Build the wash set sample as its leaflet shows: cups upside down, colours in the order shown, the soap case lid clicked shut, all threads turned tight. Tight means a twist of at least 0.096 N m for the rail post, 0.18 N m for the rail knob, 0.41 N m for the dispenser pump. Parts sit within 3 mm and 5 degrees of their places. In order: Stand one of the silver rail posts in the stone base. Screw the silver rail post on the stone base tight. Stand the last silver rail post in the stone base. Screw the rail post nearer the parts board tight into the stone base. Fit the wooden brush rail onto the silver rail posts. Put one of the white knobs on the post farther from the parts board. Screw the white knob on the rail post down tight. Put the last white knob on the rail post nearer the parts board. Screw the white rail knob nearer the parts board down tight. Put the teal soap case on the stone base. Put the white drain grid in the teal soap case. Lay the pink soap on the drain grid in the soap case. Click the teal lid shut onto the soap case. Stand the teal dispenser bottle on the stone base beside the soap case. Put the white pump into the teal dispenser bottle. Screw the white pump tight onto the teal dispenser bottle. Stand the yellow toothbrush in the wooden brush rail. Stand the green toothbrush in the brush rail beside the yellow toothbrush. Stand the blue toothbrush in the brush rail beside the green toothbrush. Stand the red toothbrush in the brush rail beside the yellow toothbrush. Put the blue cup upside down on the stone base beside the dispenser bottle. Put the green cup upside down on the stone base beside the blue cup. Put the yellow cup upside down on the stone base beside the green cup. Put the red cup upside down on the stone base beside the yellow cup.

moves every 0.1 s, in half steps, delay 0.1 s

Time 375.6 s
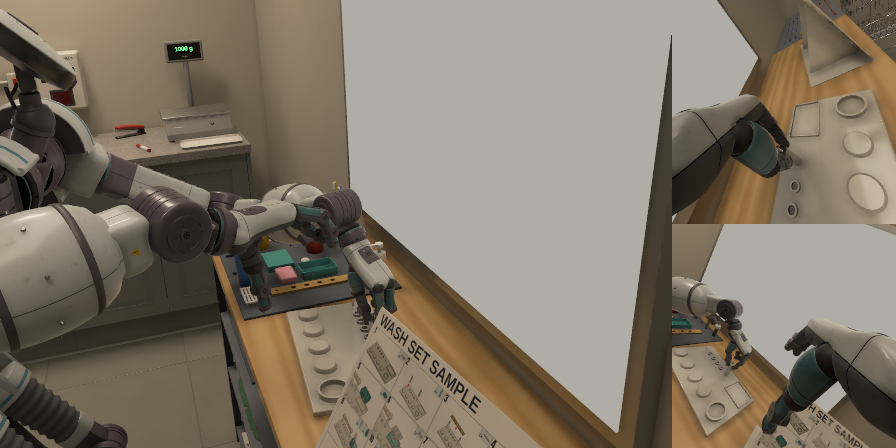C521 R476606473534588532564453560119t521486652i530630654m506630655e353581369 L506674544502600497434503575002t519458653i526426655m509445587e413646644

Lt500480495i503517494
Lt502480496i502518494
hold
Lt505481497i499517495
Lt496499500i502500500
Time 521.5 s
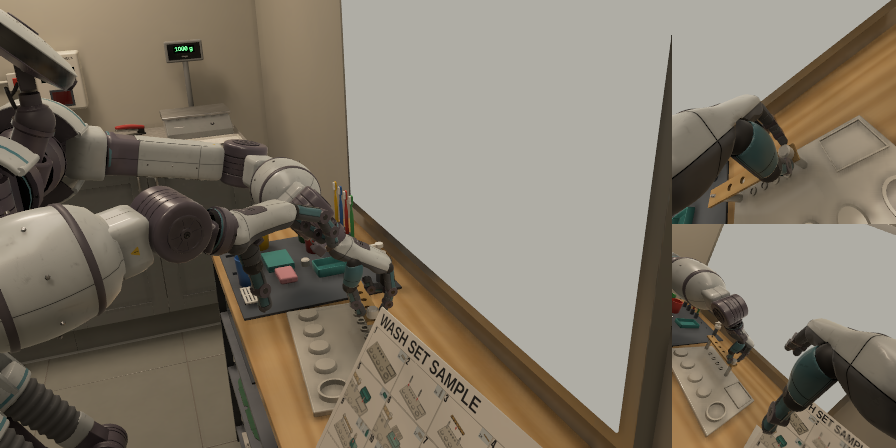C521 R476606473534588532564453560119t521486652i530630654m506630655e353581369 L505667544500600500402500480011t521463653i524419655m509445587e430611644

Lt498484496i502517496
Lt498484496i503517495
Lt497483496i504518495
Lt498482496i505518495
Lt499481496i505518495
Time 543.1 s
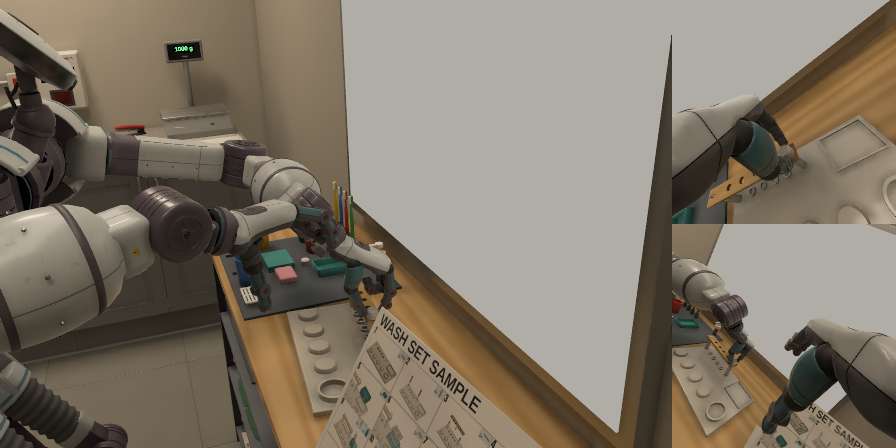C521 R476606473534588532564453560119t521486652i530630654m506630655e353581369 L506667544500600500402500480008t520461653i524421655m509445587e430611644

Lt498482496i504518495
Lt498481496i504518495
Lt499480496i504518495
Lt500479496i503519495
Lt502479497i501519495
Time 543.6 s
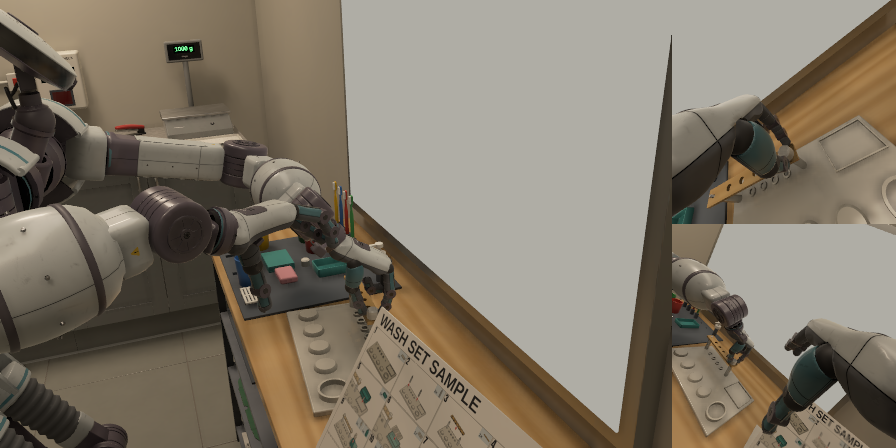C521 R476606473534588532564453560119t521486652i530630654m506630655e353581369 L506667544501600500402501480005t512459653i531423655m509445587e430611644

hold
Lt497497500i503502500
Lt496500499i505499499
Lt496501499i505498499
Lt500504500i501496500
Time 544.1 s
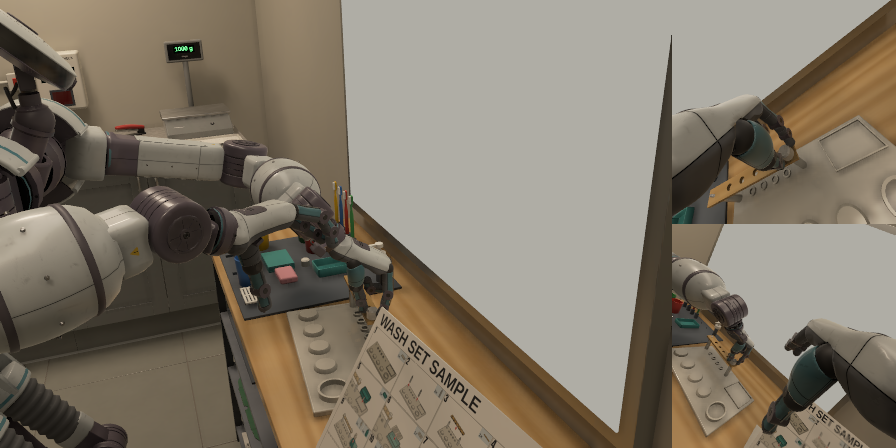C521 R476606473534588532564453560119t521486652i530630654m506630655e353581369 L505667544501600500402500480000t504455653i538428655m509445587e430611644

Lt507508500i494492500
Lt514510500i487491500
Lt515508500i485493500
Lt511502500i490499500
Lt506492498i496509498
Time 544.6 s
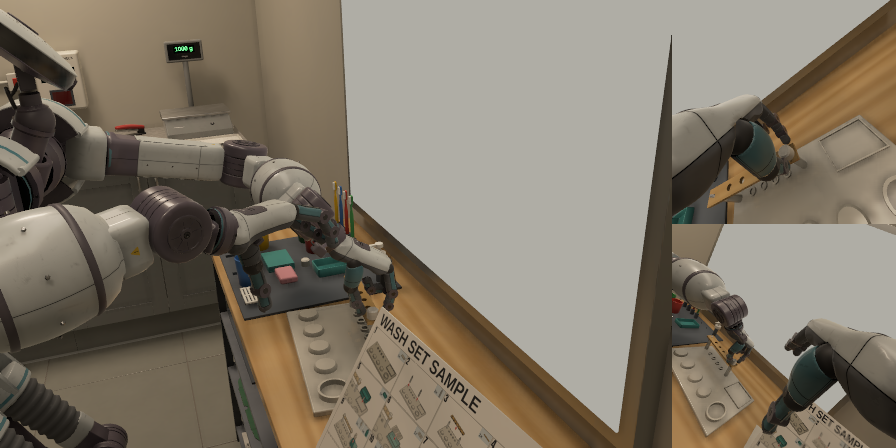C521 R476606473534588532564453560119t521486652i530630654m506630655e353581369 L506667544500600500402500480013t516464653i528417655m509445587e430611644

Lt503484497i500516497
Lt503482496i502517496
Lt499484496i503517496
Lt498483496i504517495
Lt497483496i504517495
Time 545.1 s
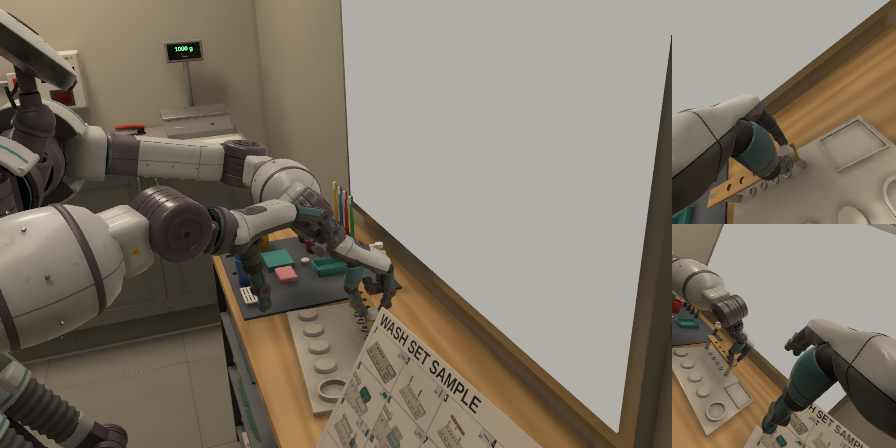C521 R476606473534588532564453560119t521486652i530630654m506630655e353581369 L506667544500600500402500480008t521461653i524421655m509445587e430611644

Lt498482496i504518495
Lt499481496i504518495
Lt500480496i503519494
Lt502480497i503519495
Lt503480497
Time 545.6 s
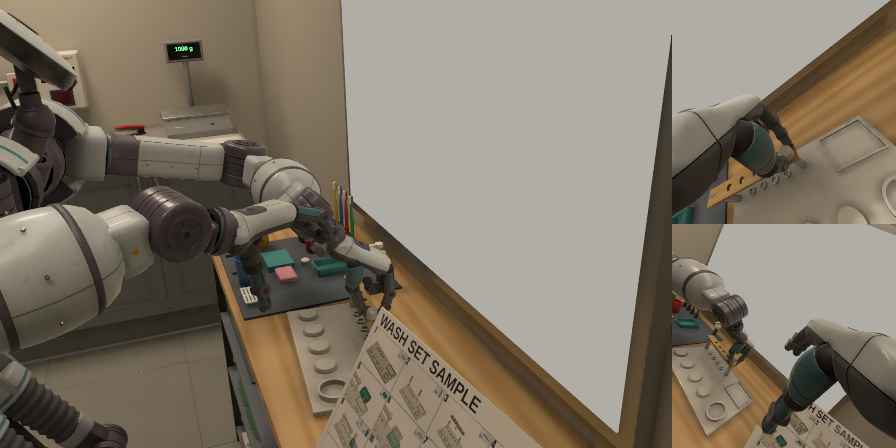C521 R476606473534588532564453560119t521486652i530630654m506630655e353581369 L505667544500600500402500480004t511458653i532424655m509445587e430611644

Lt505481497i498517495
Lt497499500i503500500
Lt495502500i504497500
Lt497504500i503496500
Lt503507500i497493500
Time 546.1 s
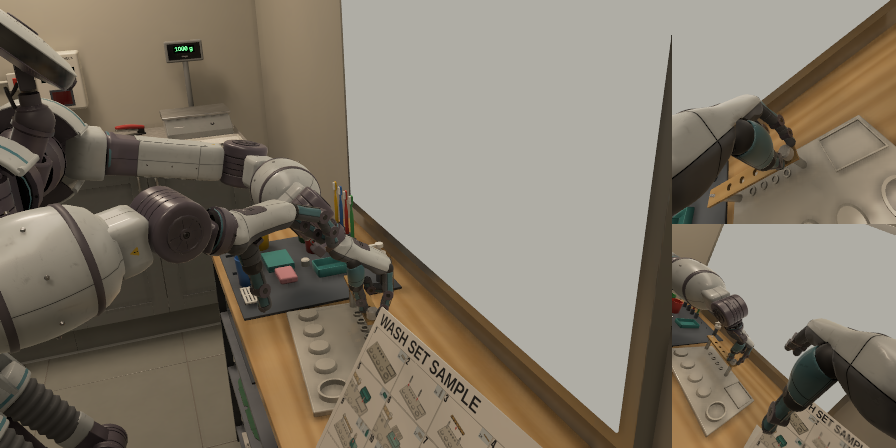C521 R476606473534588532564453560119t521486652i530630654m506630655e353581369 L505667544500600500402500480000t504455653i539428655m509445587e430611644

Lt512509500i490491500
Lt516509500i485492500
Lt514504500i488497500
Lt508496499i494505499
Lt504487497i499514497
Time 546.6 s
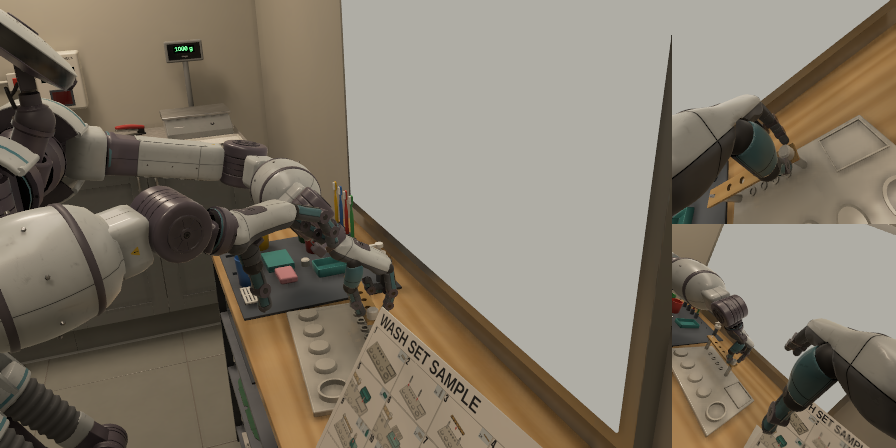C521 R476606473534588532564453560119t521486652i530630654m506630655e353581369 L506667544500600500402500480014t518465653i526417655m509445587e430611644

Lt502482496i501517496
Lt498483496i502517496
hold
Lt498483495i504517495
Lt498482495i505518494
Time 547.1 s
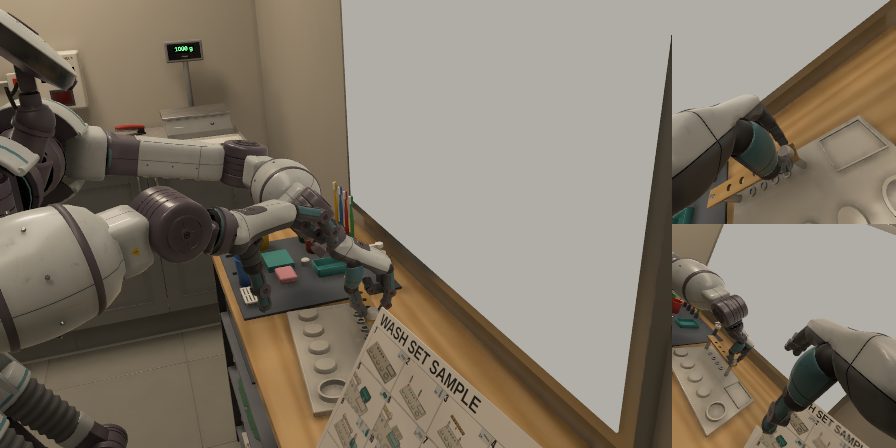C521 R476606473534588532564453560119t521486652i530630654m506630655e353581369 L506667544501600500402500480008t519461653i524421655m509445587e430611644

Lt498481496i505518495
Lt499480496i504518495
Lt500479497i503519495
hold
Lt502480496i498518494
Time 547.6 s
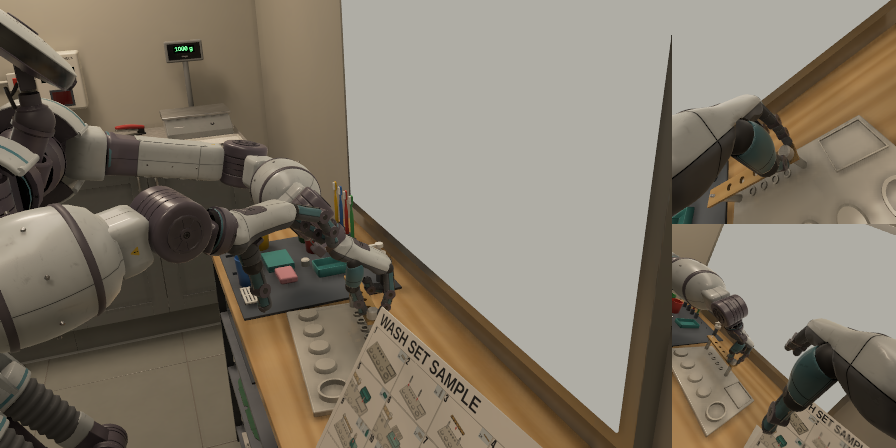C521 R475606473534588532564453560119t521486652i530630654m506630655e353581369 L505667544500600500402500480003t512458654i534425655m509445587e430611644

Lt494497499i502502500
Lt492499499i504499500
Lt493500499i504498500
Lt500504500i500495500
Lt509508500i493492500
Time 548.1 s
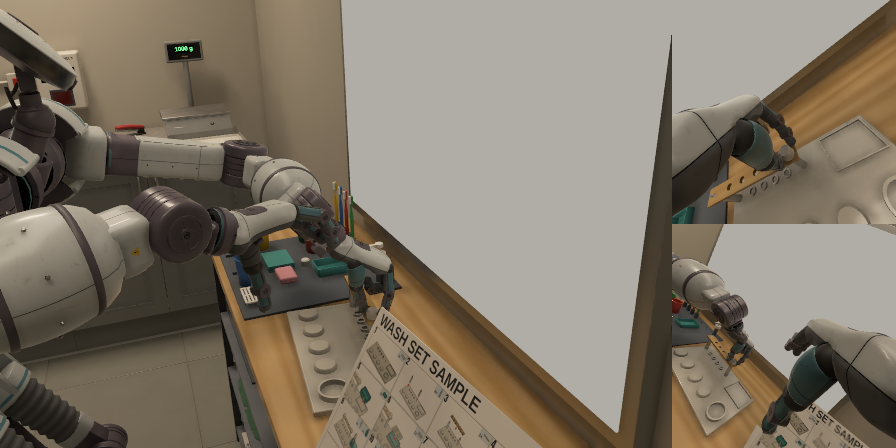C521 R476606473534588532564453560119t521486652i530630654m506630655e353581369 L506667545500600500402500480000t503456653i540426655m509445587e430611644

Lt515509500i486491500
Lt515507500i486494500
Lt510500499i491501499
Lt505490498i497511498
Lt503483496i501517496
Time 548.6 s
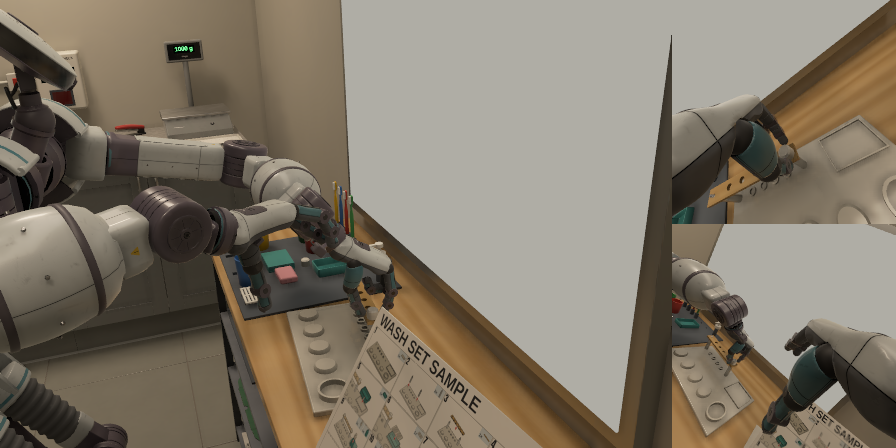C521 R476606473534588532564453560119t521486652i530630654m506630655e353581369 L506667544500600500402500480013t520465653i525417655m509445587e430611644

Lt499483496i502518496
hold
Lt498483496i504517495
Lt498482496i505517495
Lt497481495i505518494
Lt496480495i504519494
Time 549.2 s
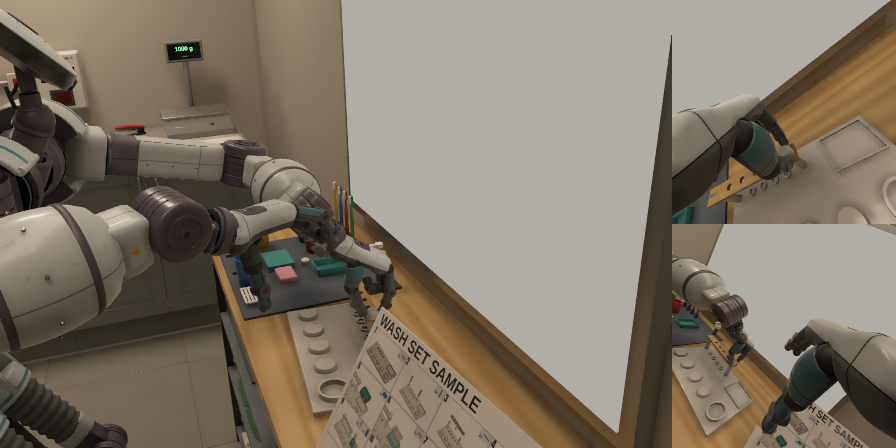C521 R476606473534588532564453560119t521486652i530630654m506630655e353581369 L506667544501600500402501480008t519461653i526421655m509445587e430611644

Lt497480496i504519495
Lt497479497i502519495
Lt499479496i500519494
Lt502484497i499513496
Lt498489498i500506498
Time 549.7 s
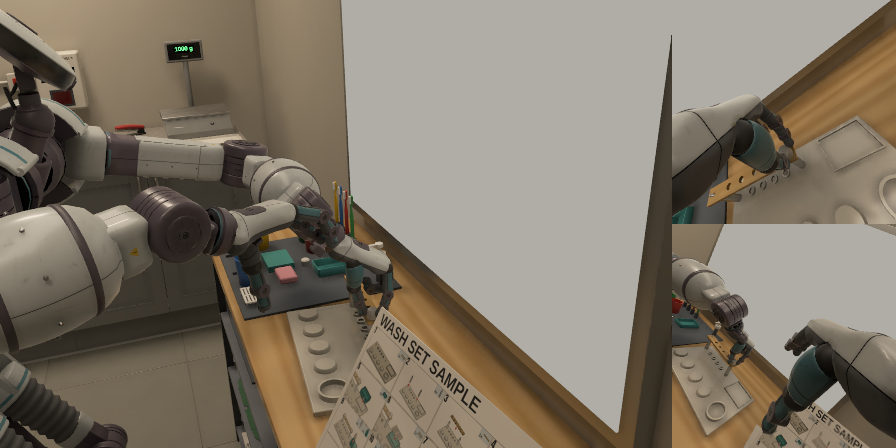C521 R475606473534588532564453560119t521486652i530630654m506630655e353581369 L505667543500600500402500480000t514458655i536429655m509445587e430611643

Lt491496498i503498500
Lt488499498i505495501
Lt493501498i501493501
Lt504507499i494491500
Lt513509500i487491500
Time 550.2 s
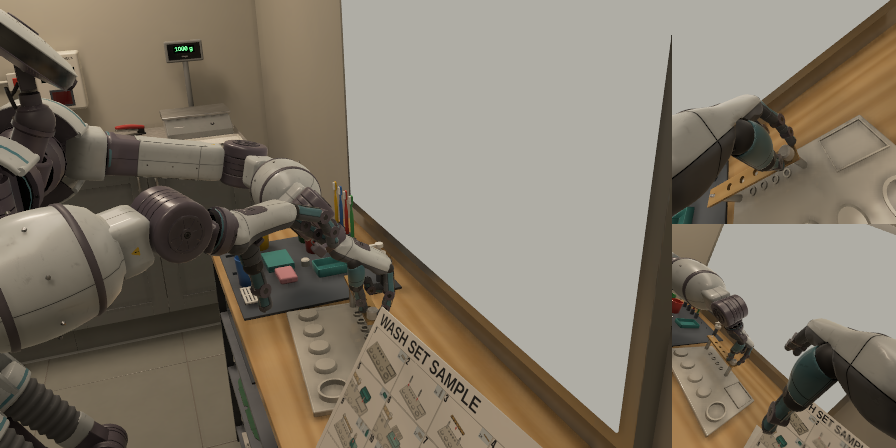C521 R476606473534588532564453560119t521486652i530630654m506630655e353581369 L506667545500600500402500480001t503457653i541426655m509445587e430611644

Lt516508500i486493500
Lt498499500i501501500
Lt503502500i497500500m500501504
Lt505502500i496499500m500501506
Lt508504500
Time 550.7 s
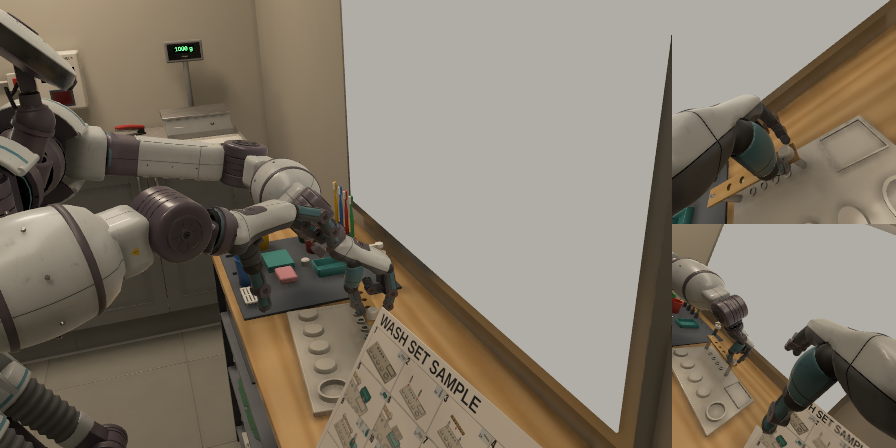C521 R476606473534588532564453560119t521486652i530630654m506630655e353581369 L506667544500600500402500480011t513464653i531419655m509445588e430611644

Lt504500500i496501500
Lt501502500i498498500
hold
hold
hold
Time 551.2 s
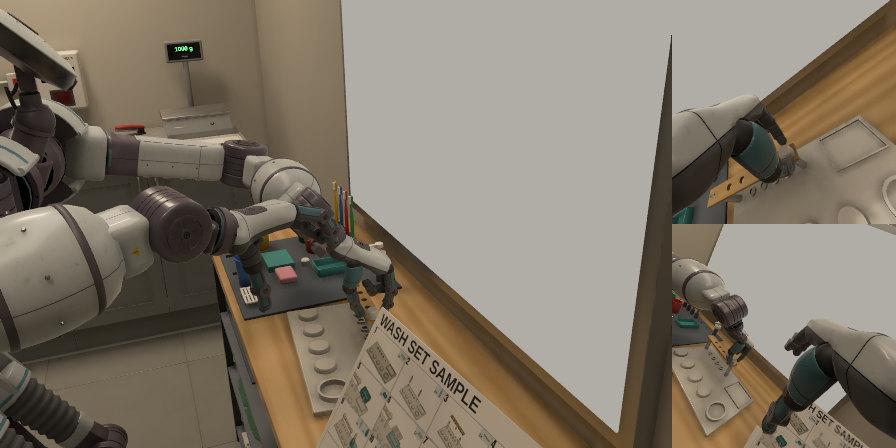C521 R476606473534588532564453560119t521486652i530630654m506630655e353581369 L506667544500600500402500480017t521468653i523415655m509446593e430611644

Lt500501500
hold
L500490500
L500478500
L500472500e504480500
L500474500
L500482500
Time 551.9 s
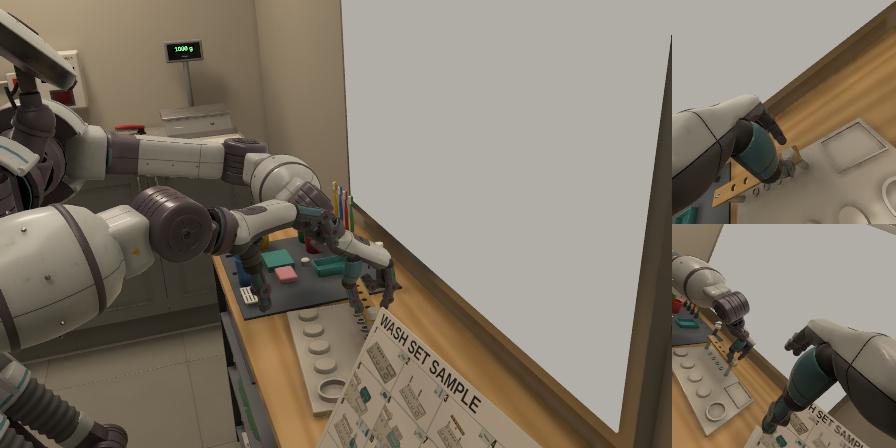C521 R476606473534588532564453560119t521486652i530630654m506630655e353581369 L506664544500600500402500480018t521469653i523415655m509446593e431609644

L500494500501500503500
hold
L500500500500500500500
hold
hold
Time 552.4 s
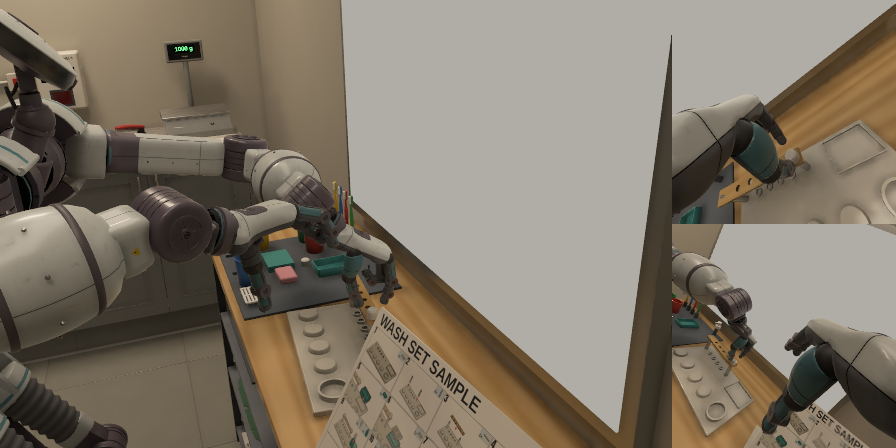C521 R476606473534588532564453560119t521486652i530630654m506630655e353581369 L506661544500600500402500480018t521469653i523415655m509446593e431607644

Lt500503500i500496500m499500502
Lt500514502i500484502m499497519
Lt500529502i503473502m498483543
Lt501537499i507466499m498446555
Lt501531496i507472496m501430539
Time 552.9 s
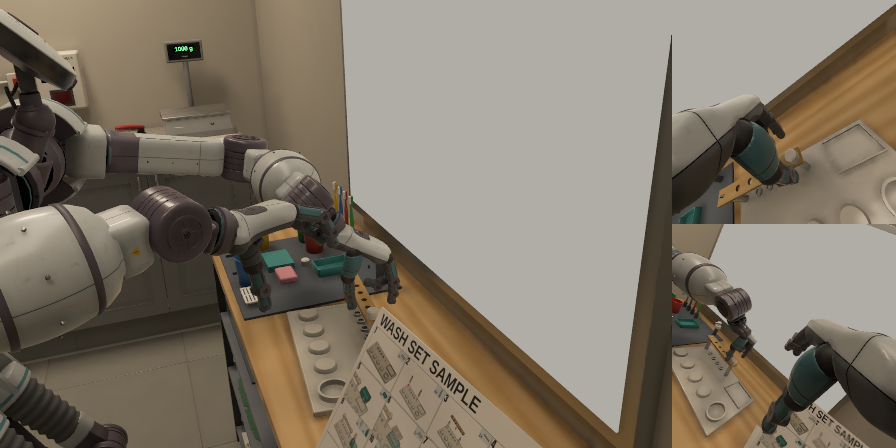C521 R476606473534588532564453560119t521486652i530630654m506630655e353581369 L505661544500600500402500480054t521490656i524393657m507438627e431607644

Li508483496m502450515
Li505493498m502472501
hold
Lm501494500
hold
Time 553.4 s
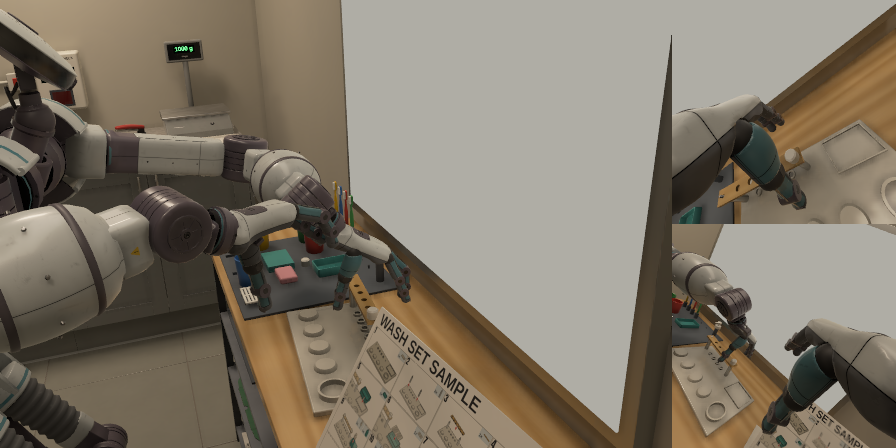C521 R476606473534588532564453560119t521486652i530630654m506630655e353581369 L505661545500600500402500480119t522514652i534370653m509371654e431607644

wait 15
Lt500493502i500505501m500501500
Lt500490502i500508501m500505500
Lt500487501i500510501m500508500
Lt500488500i500510500m500510500
Lt499490500i500510500m500510500
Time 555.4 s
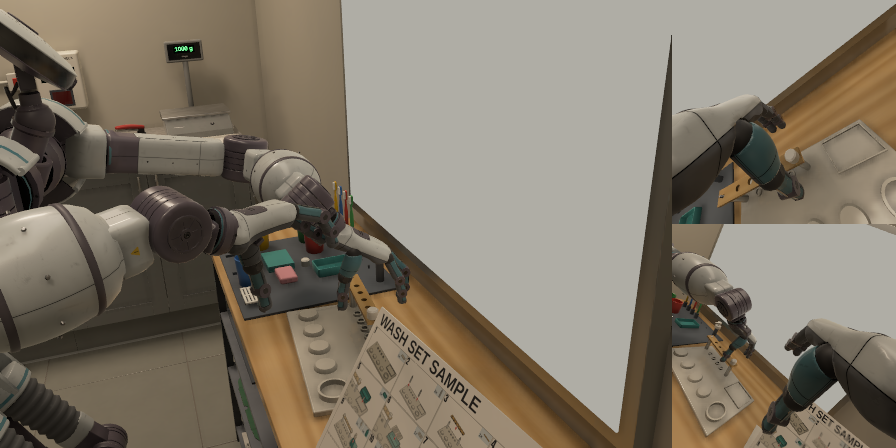C521 R476606473534588532564453560119t521486652i530630654m506630655e353581369 L505661545500600500402500480103t522502654i533380655m509376654e431607644

Lt499490500i500510500m500511500
Lt500490500i500510500m500511500
Lt500489500i500511500m500511500
Lt500490500i500511500m500511500
Lt500490500i500511500m500511500
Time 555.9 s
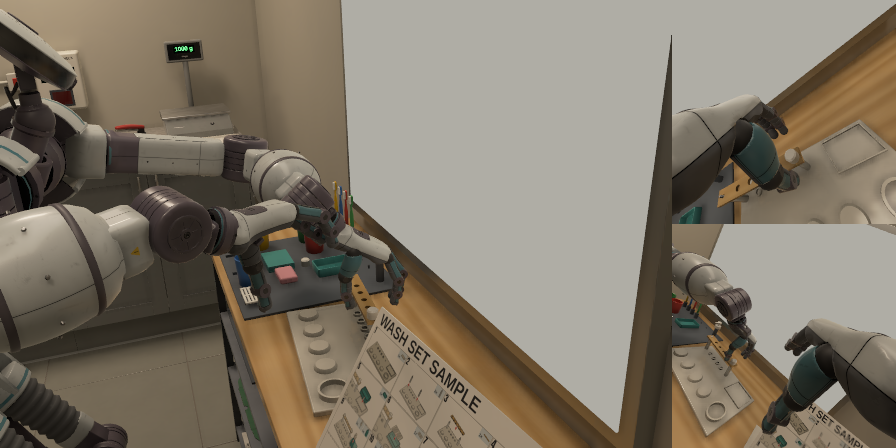C521 R476606473534588532564453560119t521486652i530630654m506630655e353581369 L505661545500600500402500480070t521486653i533397655m509394654e431607644

Lt500492500i500511500m500511500
Lt500492500i500511500m500511500
Lt500491500i500505500m500511500
Lt500492500i500505500m500505500
Lt500497500i500504500m500505500
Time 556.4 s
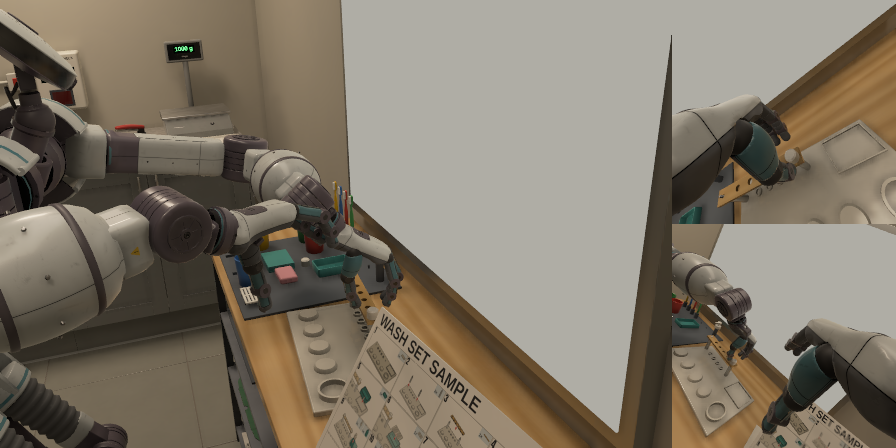C521 R476606473534588532564453560119t521486652i530630654m506630655e353581369 L505661545500600500402500480040t521472653i533412655m509411654e431607644

Lt500501500i500501500m500501500
Lt500496499i500502499m500504499
Lt500498500i500501500m500502500
Lt500496499i500502500m500502500
L501506498t501492498i500505499m500503499
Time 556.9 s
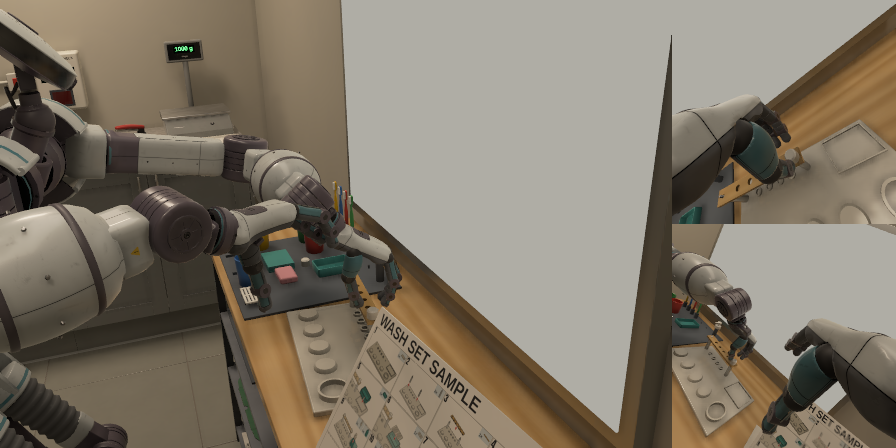C521 R476606473534588532564453560119t521486652i530630654m506630655e353581369 L505661545500600500402500480032t521468653i533415654m509415654e431607644

L501514498t500501500i501500500m500500501
L500518500i500498501m500499501
L502518501i500497501
L503518499
L501518498
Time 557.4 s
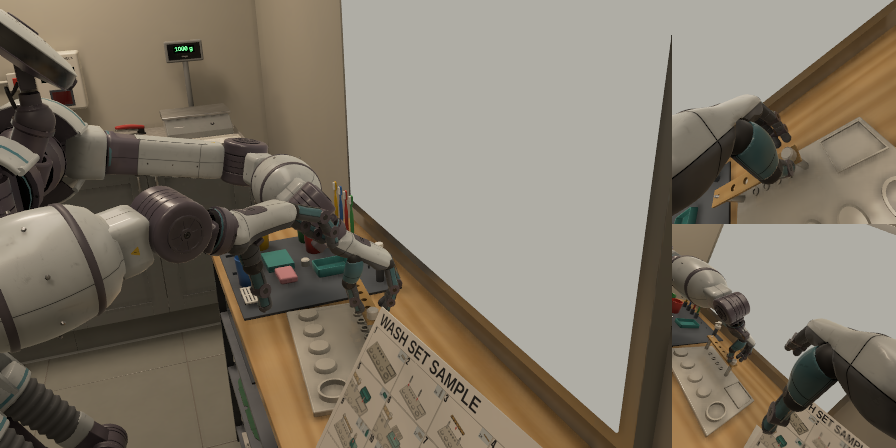C521 R476606473534588532564453560119t521486652i530630654m506630655e353581369 L506665544500600500402500480033t521468653i534415655m509415655e431609644

L498512499
hold
L500500500
hold
Lt500499500i500502500m500502500
Lt500495500i500505500m500505500
Li500506500m500506500
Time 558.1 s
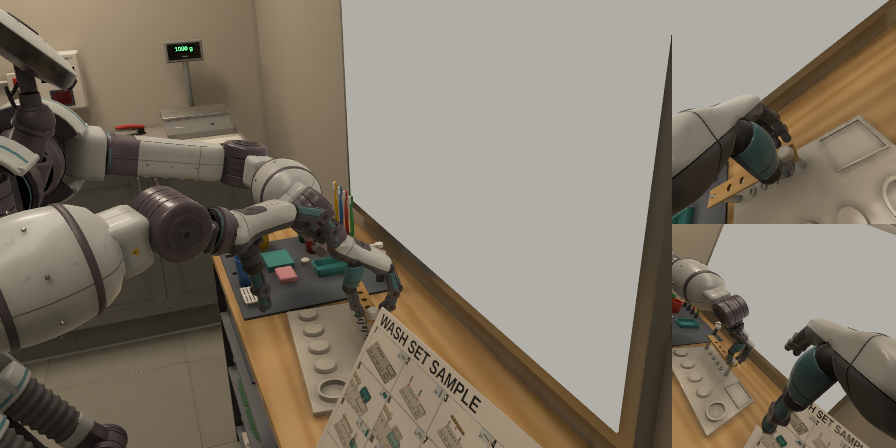C521 R476606473534588532564453560119t521486652i530630654m506630655e353581369 L506667544500600500402500480032t521469653i534416655m509416655e430611643

Lt500496500i500506500m500506500
Lt500497501i500506500m500506500
Lt500496500i500506500m500506500
Lt500501500i500506500m500501500
Lt501489497i499505498m500506497
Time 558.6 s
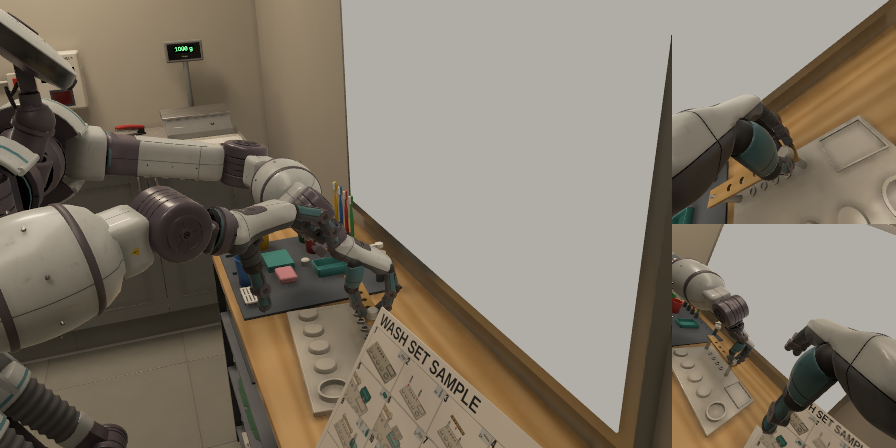C521 R476606473534588532564453560119t521486652i530630654m506630655e353581369 L506667544500600500402500480019t521464654i534424655m509424656e430611643

Lt502476492i498510495m499511494
Lt503468489i497513494m499515493
Lt502475492i498511496m499512495
hold
Lt502477492
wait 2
L500500500500502500500
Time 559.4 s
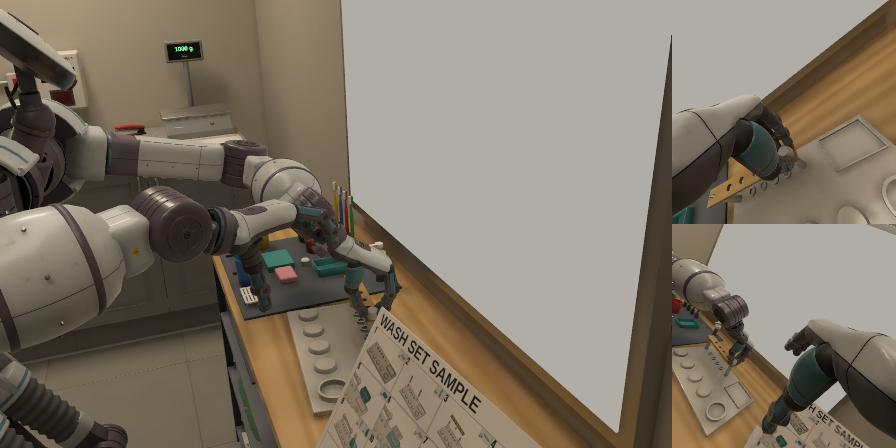C521 R476606473534588532564453560119t521486652i530630654m506630655e353581369 L506667544500600500402500480016t522461653i534426654m509425655e430611643

L500500500500508500500
L500500500500514500500
L500498500500516500500t502474491i498513496m499513494e497490514
L502498501500516500500t502470489i497515495m499515493
L502500501500516500500t502467487i497517494m499516492
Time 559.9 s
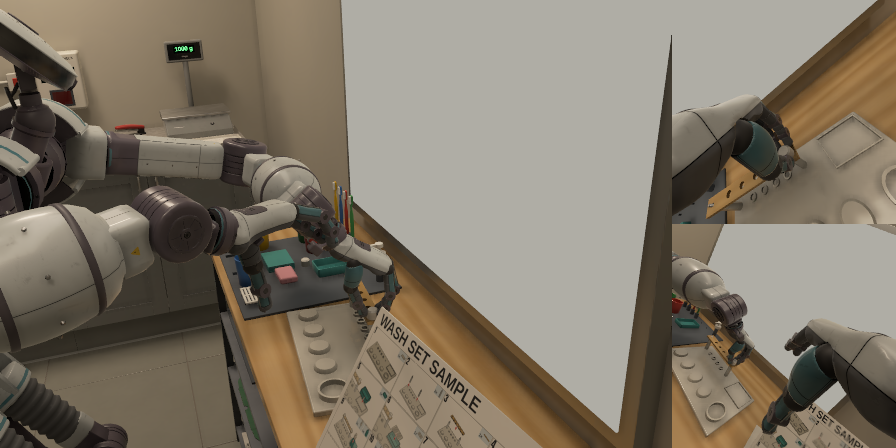C521 R476606473534588532564453560119t521486652i530630654m506630655e353582369 L506667544500600500401500490015t523461653i534425655m508425654e430610645

L502500501500516500500
L502500501500516500500m500515493
L502498501499516502500t501468487
L502498501499516502500
L502500501500516500500
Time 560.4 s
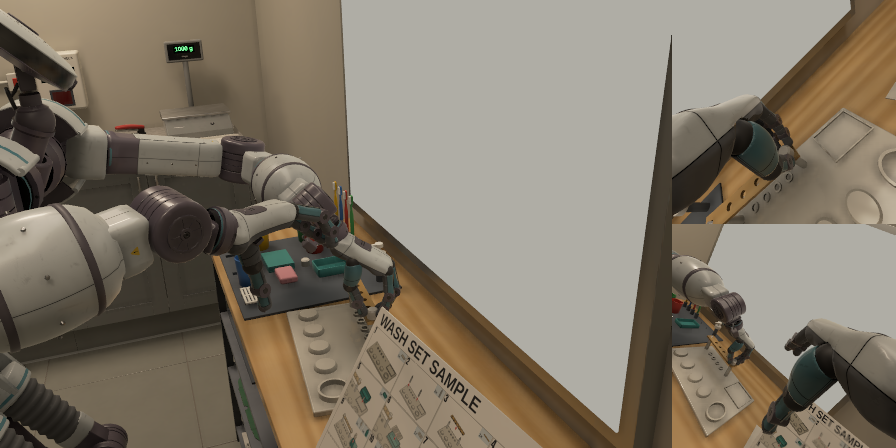C521 R476606473534588532564453560119t521486652i530630654m506630655e353582369 L506667544499600500400499504014t525461653i534426655m508426654e428609649

L500498500498516499500t498468487m500514493e495490513
L500498500498516499500
L501500498500512500500
L501500498500508500500
L501500498500506500500t496468487m499513494
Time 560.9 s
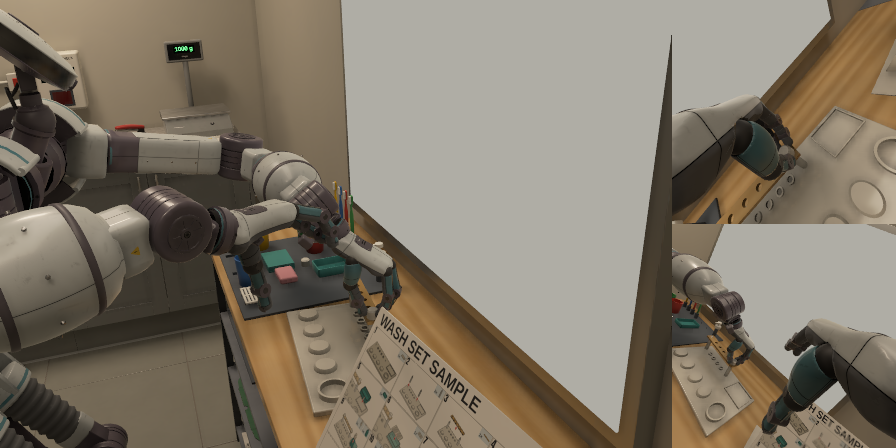C521 R476606473534588532564453560119t521486652i530630654m506630655e353582369 L506667545500600500401500517014t526461653i534425655m509427654e427608652

L501500498500506500500
L501500498500506500500
L500500500500506500500
L502500501500506500500t495468487
L503500499500506500500
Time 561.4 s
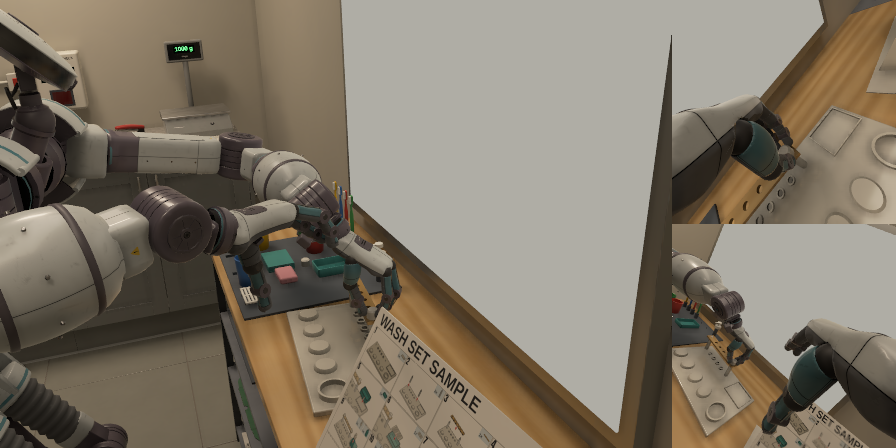C521 R476606473534588532564453560119t521486652i530630654m506630655e353582369 L505667545500600500402500521014t526460653i534425655m508427654e426608652

L503498499500506500500
L503500499500506500500
L503500499500506500500t493468487
L502500501500508500500
L503500499500512500500
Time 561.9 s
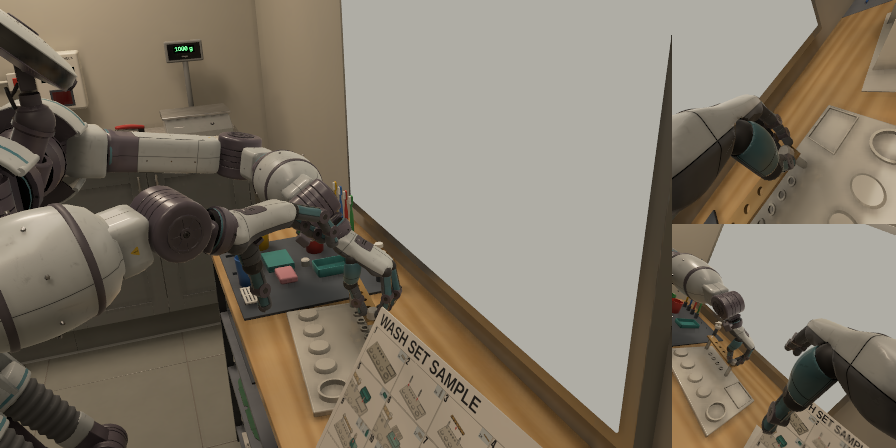C521 R475606473534588532564453560119t521486652i530630654m506630655e353582369 L506667545500600500403500526014t525460653i534426655m508427654e426607653

L503500499500514500500
L502500501500512500500
L500500500500496500500
Lt492468487
hold
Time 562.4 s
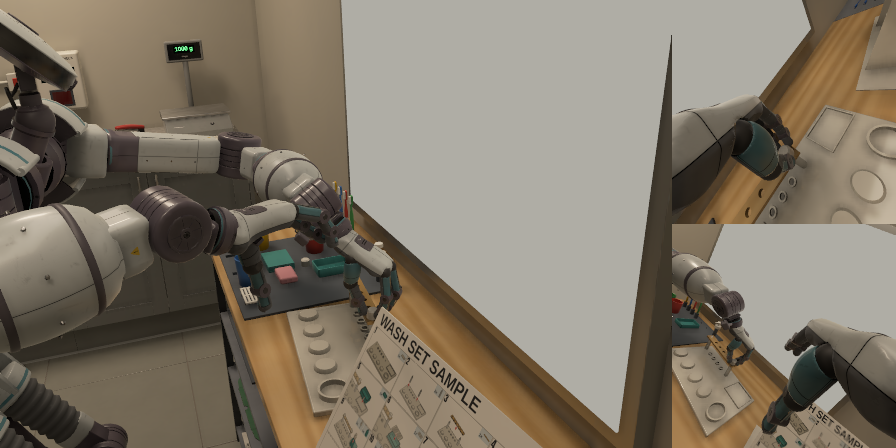C521 R476606473534588532564453560119t521486652i530630654m506630655e353582369 L505667544500600500404500529014t524460653i534426655m508427654e426607654

hold
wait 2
L502500501500504500500t492469487
L502500501500510500500
L502500501500514500500
L502500501500516500500
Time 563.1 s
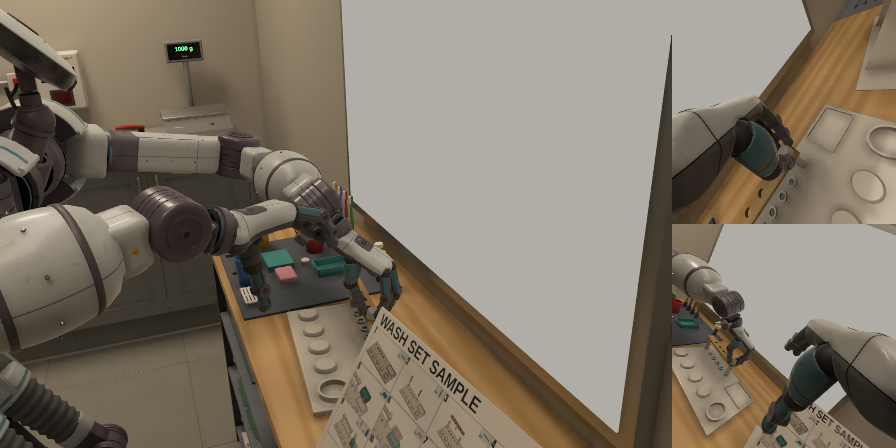C521 R476606473534588532564453560119t521486652i530630654m506630655e353582369 L505667544500600500405500532014t524460653i534426655m508427654e425608654

L502500501500514500500
L502500501500510500500
L502500501500508500500
L500500500500500500500
Lt491469487i497517493
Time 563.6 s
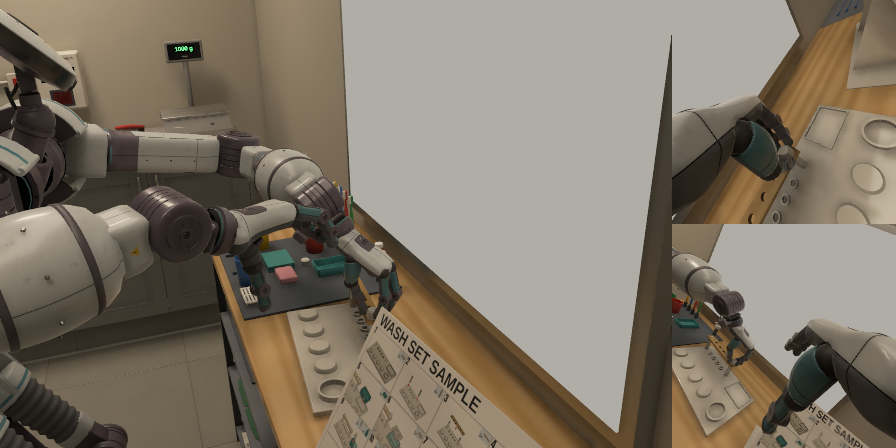C521 R475606473534588532564453560119t521486652i530630654m506630655e353582369 L505667545500600500409500541014t523460653i534426655m508427654e425607655

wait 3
Lt495474490i497514495m500511495
Lt497489497i498506498m500505498
Lt501500500i499500500m500501500
Lt500501500i500499500m500499500
hold
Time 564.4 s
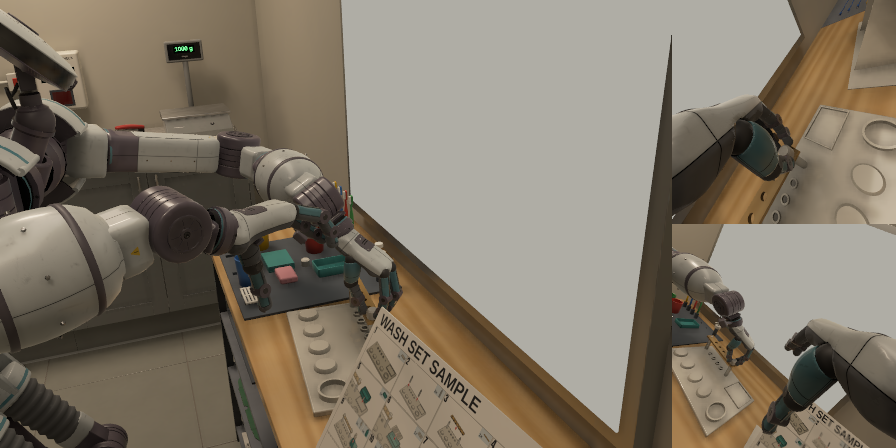C521 R476606473534588532564453560119t521486652i530630654m506630655e353582369 L505667545500600500408500539017t523462653i535425655m508426655e425607655

Lt499500500i500500499m500499500
Lt499501500i500498500m500498500
Lt498505500i500493500m500492500
Lt498509499i500489500m501487499
Lt499509500i499490500m501488500
Lt500505500m501494500
hold
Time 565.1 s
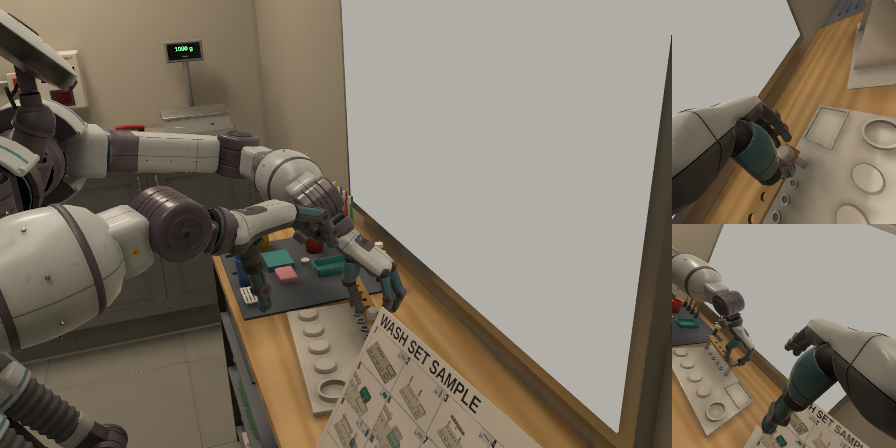C521 R476606473534588532564453560119t521486652i530630654m506630655e353582369 L505667544500600500408500540037t521471653i535414654m508413654e425607655

hold
L500492500
L500482500
L500470500
L499460502
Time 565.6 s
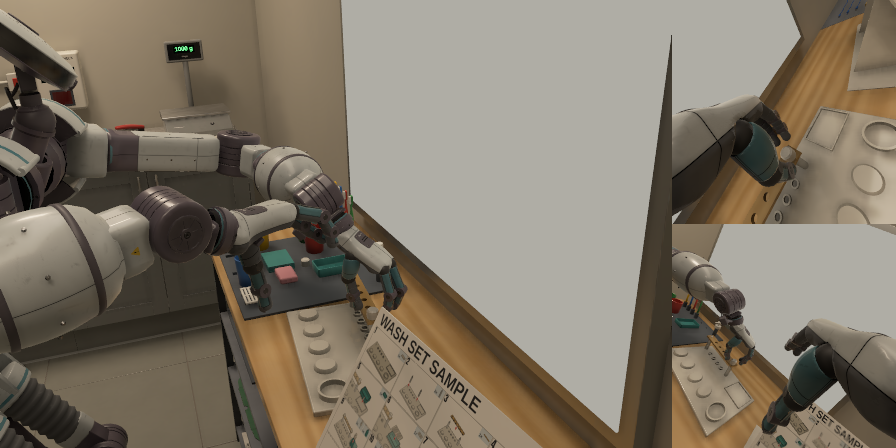C521 R476606473534588532564453560119t521486652i530630654m506630655e353582369 L505665545500600500408500540041t522473653i534412654m509411654e425607655

L500456504500502500500
L499460506500504500500e500472509
L495468518500506500500
L490476534500510500500
L486488558499516502500
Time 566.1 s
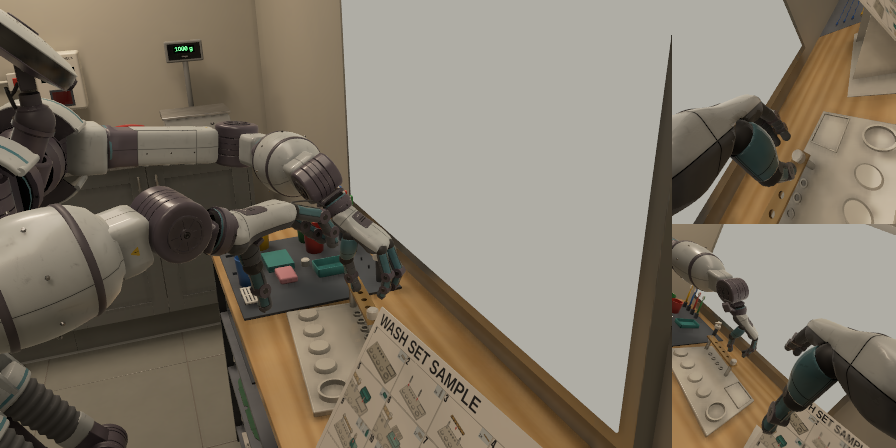C521 R476606473534588532564453560119t521486652i530630654m506630655e353581369 L505655547501600500410501543041t522473653i534412654m509411654e424601658

L481496579499522502500
L477500595500524500500e444488572
L474500600500526500500
L473500602501526503500
L473502602501528503500
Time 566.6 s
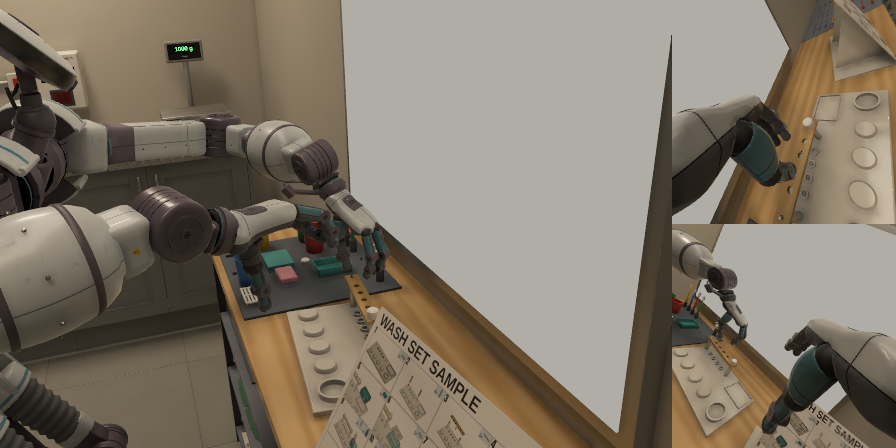C521 R476606473534588532564453560119t521486652i530630654m506630655e353582369 L499653570501600500421501561041t522473653i534412654m509411654e411598675

L476502601499528502500e433494559
L475502603499526502500e437492552
L475500603501526503500
L475502603501528503500
L475502603501528503500
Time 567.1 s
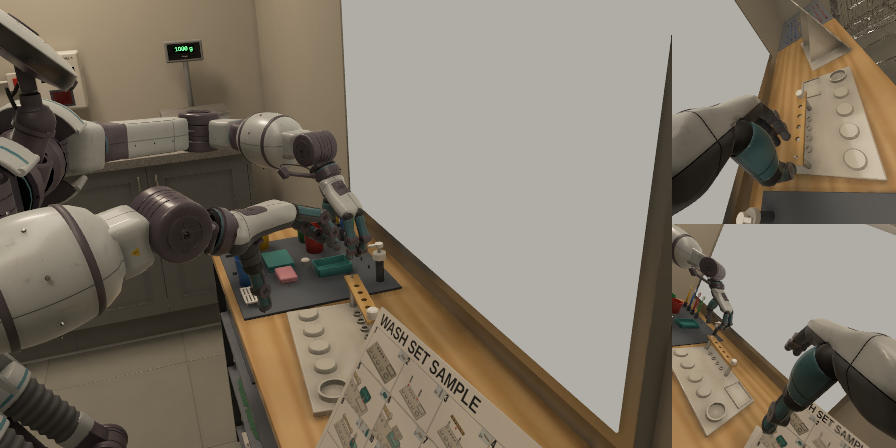C521 R476606473534588532564453560119t521486652i530630654m506630655e353582369 L492653598501600500439501579041t522473653i534412654m509411654e393598691

L474506600500526504500e452502528
L479518582501522503500e461504521
L485536560499518502500e475512511
L490544538501514503500
L496536519
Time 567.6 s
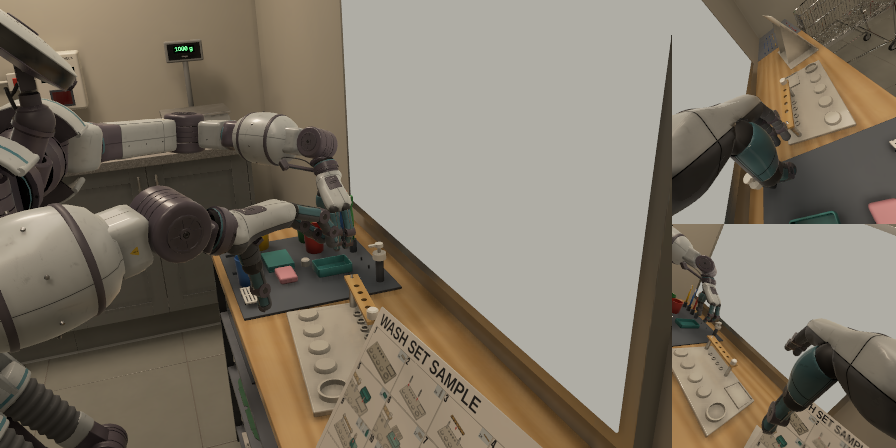C521 R475606473534588532564453560119t521486652i530630654m506630655e353582369 L486659619501600499457501590041t522473653i534412654m509411654e381600698

L499522506
L499508502
L500500500500500500500
L500500500
hold
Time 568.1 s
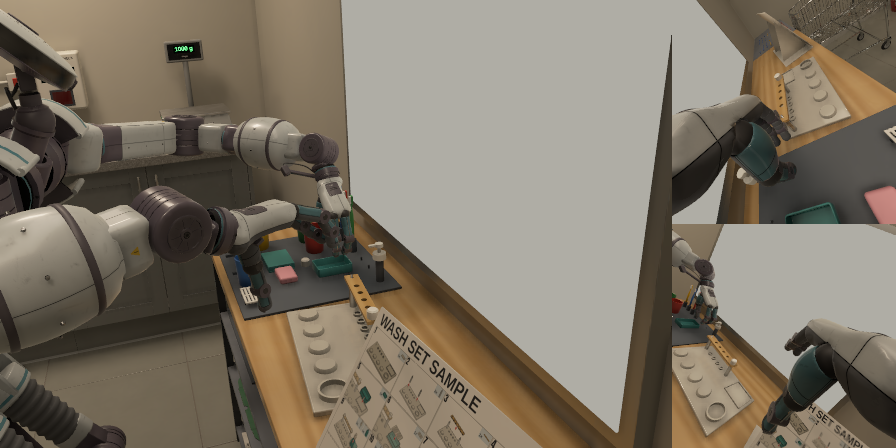C521 R476606473534588532564453560119t521486652i530630654m506630655e353582369 L486662621500600500459500591041t522473653i534412654m509411654e380602698

B493499499
B479498498
B464496496
B454495495
B452495495
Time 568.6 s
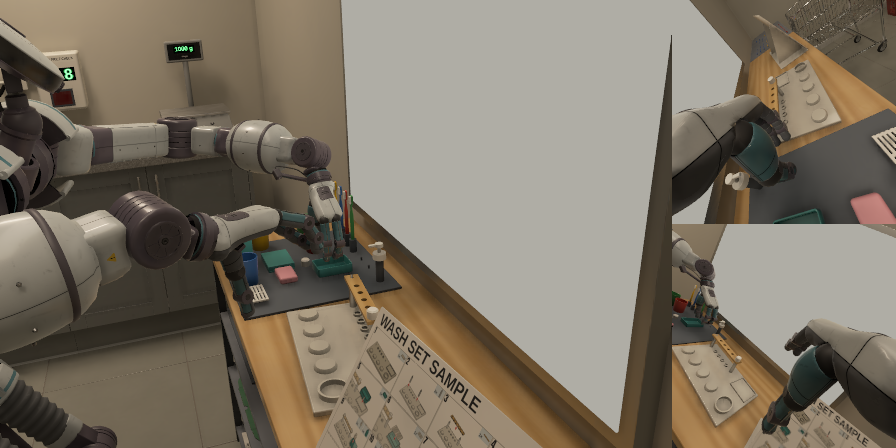C521 R466607469534589532565453560119t521486652i530630654m506630655e344582367 L477663616500600500459500591041t522473653i534412654m509411654e373602695

B459496496
B474497497
hold
hold
hold
